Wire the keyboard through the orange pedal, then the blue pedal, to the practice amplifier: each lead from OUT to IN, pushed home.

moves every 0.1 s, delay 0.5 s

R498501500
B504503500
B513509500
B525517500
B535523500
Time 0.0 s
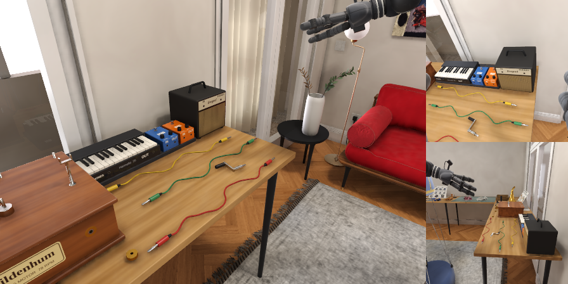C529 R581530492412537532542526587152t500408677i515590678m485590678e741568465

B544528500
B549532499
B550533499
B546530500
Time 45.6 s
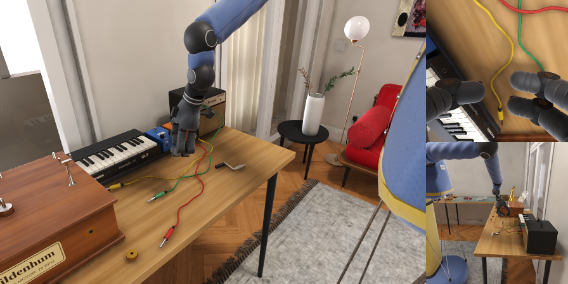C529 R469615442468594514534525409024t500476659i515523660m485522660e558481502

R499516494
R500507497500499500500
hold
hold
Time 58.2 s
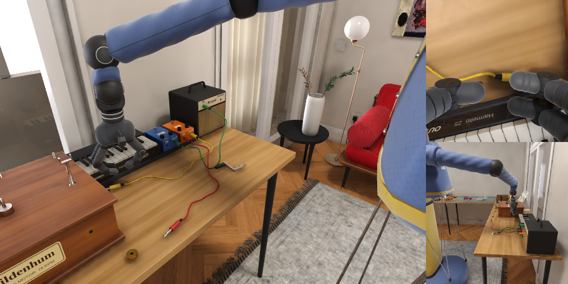C529 R427627431497600503412499453024t500476658i515522660m485523660e523506470

R509517509501500500500
R511523511
R509524509501500501500
R505522504e503509500
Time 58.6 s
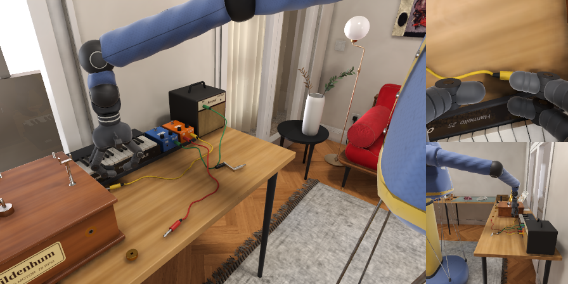C529 R426629432499600503412500453024t500476658i515522660m485523660e521508468

R501517500
R500513498
R502511498
R506506494
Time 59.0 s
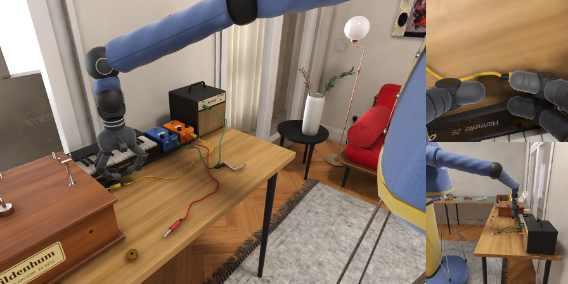C529 R428635436499600503412501453024t500476658i515522660m485523660e523511469

R510503490
R515501486t500500501
R517501484
R515501485
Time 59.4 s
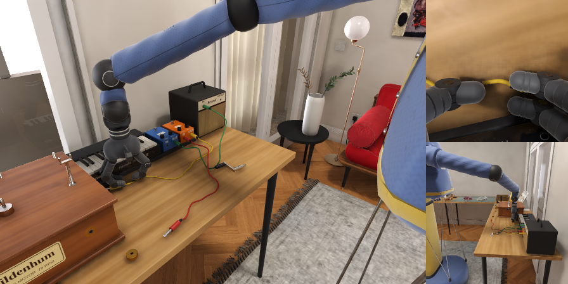C529 R429643437498600504412500453024t500476658i515522660m485523660e524515469

R511499488t500499501
R506491492500499499500
R501482495499496499500t500498501e497485502
R494476495499487499500t500499500
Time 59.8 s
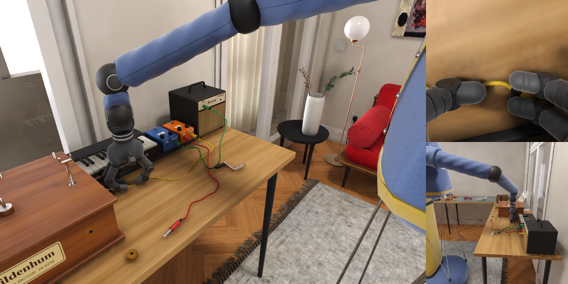C529 R433644434498600504412500453023t500477658i515522660m485523660e526516471

R491476493499479499500
R490483491499474498500
R491490493499472499500
R493495495499472500500
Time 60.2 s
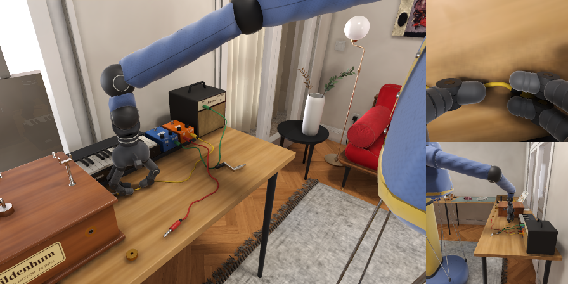C529 R438643429498600504412500453024t500476659i515522660m485523660e527516472

R496497496499472500500e493485496
R497499497500472500500
R497498497500472501500
R498498497500472501500
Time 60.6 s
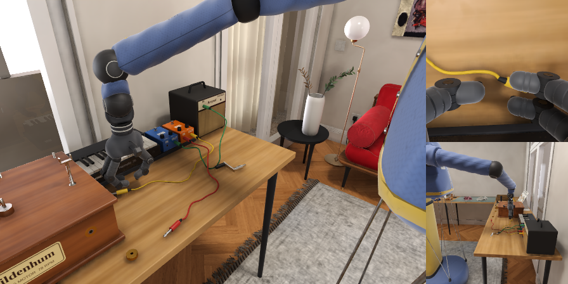C529 R435634427499600502428501431025t500476659i515522660m485523660e524508472

R500499498500472501500
R499499498500472501500e496487498
R500500499501472501500
R500500498501472502500
